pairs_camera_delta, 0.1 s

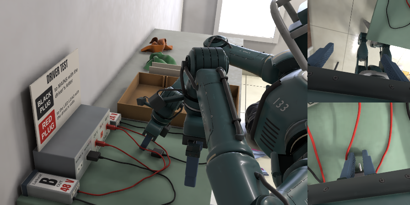R -31 143 1222, -41 74 53, 31 -44 84, 18. L 82 118 724, -5 88 48, 22 -46 86, 110. Base. Camera 732, 5 -88 -48

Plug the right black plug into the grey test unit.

R: position x=-5 y=+8 z=-14 grip=+32 | base forward=+0 left=+0 turn_left=+0.0
